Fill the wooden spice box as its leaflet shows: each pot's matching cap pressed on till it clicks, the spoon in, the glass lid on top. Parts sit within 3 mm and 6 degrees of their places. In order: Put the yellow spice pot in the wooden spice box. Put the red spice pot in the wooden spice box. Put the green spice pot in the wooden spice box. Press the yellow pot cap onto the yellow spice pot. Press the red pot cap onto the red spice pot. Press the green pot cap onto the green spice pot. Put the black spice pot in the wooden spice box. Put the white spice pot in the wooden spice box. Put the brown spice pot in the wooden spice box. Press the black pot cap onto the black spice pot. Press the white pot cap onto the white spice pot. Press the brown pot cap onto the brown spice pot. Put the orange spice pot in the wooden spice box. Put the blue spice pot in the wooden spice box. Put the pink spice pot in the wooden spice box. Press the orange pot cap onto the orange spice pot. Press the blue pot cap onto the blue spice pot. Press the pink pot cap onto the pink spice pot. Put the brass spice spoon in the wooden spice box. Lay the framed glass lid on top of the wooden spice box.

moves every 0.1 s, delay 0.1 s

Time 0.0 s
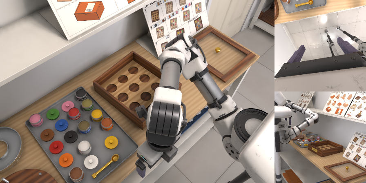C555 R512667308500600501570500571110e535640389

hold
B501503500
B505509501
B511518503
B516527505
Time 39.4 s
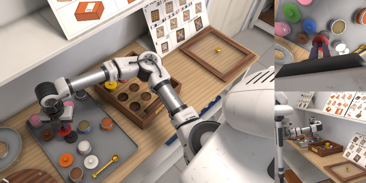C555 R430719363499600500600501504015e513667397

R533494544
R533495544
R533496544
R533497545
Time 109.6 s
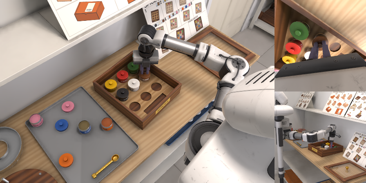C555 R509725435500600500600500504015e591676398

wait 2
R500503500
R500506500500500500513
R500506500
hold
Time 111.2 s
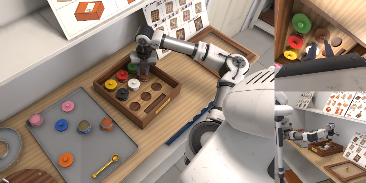C555 R504721426500600500600500504038e589673399

R471491455
R471492456
R471494456
R471496455
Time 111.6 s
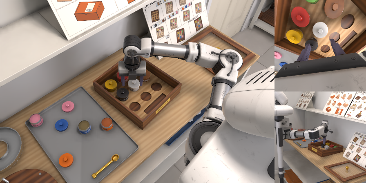C555 R492718408500600500600500504067e581669402

R471497455
R471499454
R471502455499500500500
R471507455e462499506
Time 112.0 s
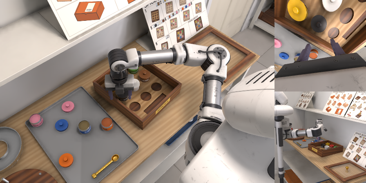C555 R479717389500600500600500504067e568666405

R473510457e461502505
R477514464
R482514473500500500500
R488513482
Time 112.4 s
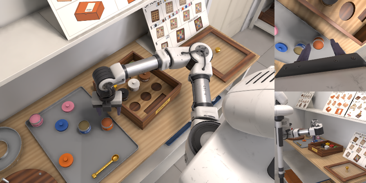C555 R470722374500600500600500504067e553667406

R493510489
R497506495
hold
hold
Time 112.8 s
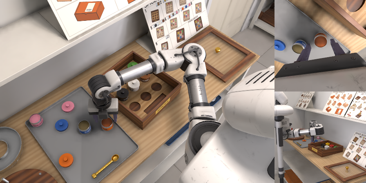C555 R468725371500600500600500504067e550668406

hold
hold
R501510500
R501520500
R501523500
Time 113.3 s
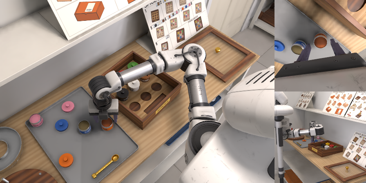C555 R468729371500600500600500504067e551670407

R500520500500500500460
R500513500500500500460
R500506500500500500460
hold
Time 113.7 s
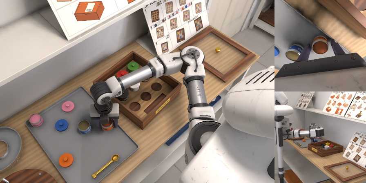C555 R468735371500600500600500504056e550673407

R500501500500500500460
R500500500500500500490
R500500500500500500490
R500500500500500500490
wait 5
R500489500
R502475501
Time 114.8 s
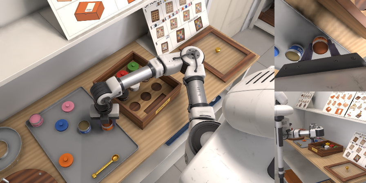C555 R468735371500600500600500504048e550672407

R511463508
R521458516
R530460524
R535468528
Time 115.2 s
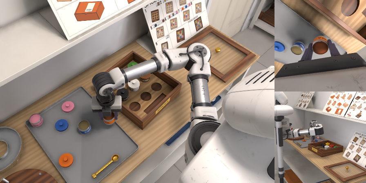C555 R474719375500600500600500504048e561665405

R540478531
R541486532
R536496529
R529505523
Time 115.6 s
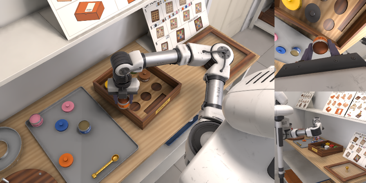C555 R490711388500600500600500504048e580666401

R519509516
R511509509
R505505504
R502502501
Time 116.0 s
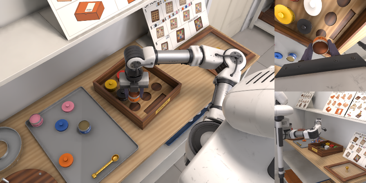C555 R497714394500600500600500504048e586669400

hold
hold
hold
R500509501
R500519501
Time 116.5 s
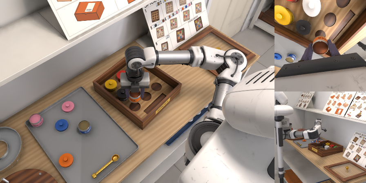C555 R498715394500600500600500504048e586669400

R500528501
R500532501
R500529500
R500524500
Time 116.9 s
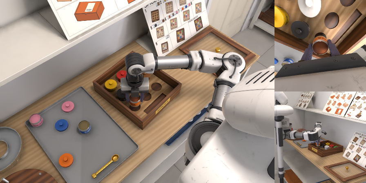C555 R498727394500600500600500504048e587676400

R500517500
R500512500
R500507500
R500505500500500500510
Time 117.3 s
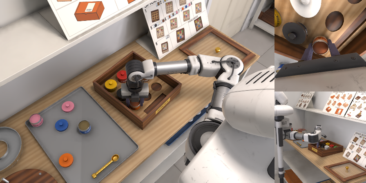C555 R498733394500600500600500504048e587678400

hold
R500501500
hold
hold
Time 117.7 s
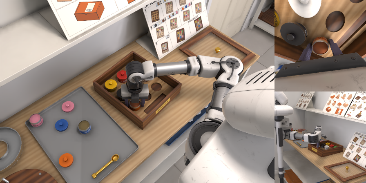C555 R498734394500600500600500504058e587679400

hold
R500488500
R500474499
R496461498
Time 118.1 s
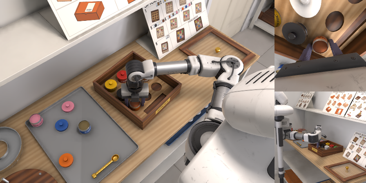C555 R498729394500600500600500504058e587676400

R490457495500500500508
R473471487
R458490478
R449504474
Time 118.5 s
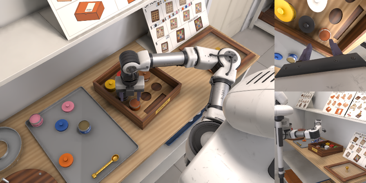C555 R487717389500600500600500504060e576668403

R449508474
R449509474
R449510474
R449511474e443505500
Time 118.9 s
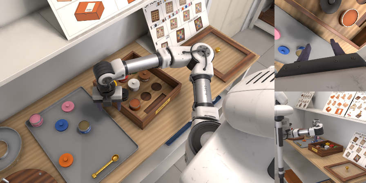C555 R466721378501600500600499504066e551667406

R451511475
R458509478
R466506483
R476503488
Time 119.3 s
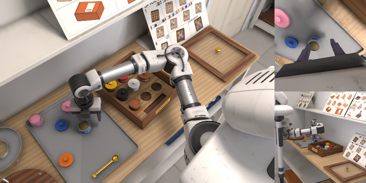C555 R448725369501600500600499504066e531669404

R484502492
R492500496
hold
hold
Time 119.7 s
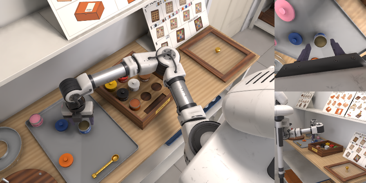C555 R444725367500600500600500504066e526669403

hold
hold
R500511500
R500521500
R500524500
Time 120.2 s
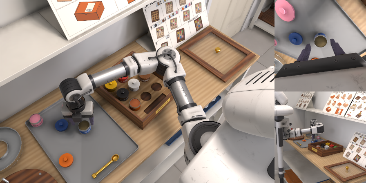C555 R444728367500600500600500504066e527671403

R501519499500500500460
R500512499500500500460
R500506500500500500460
R500502501
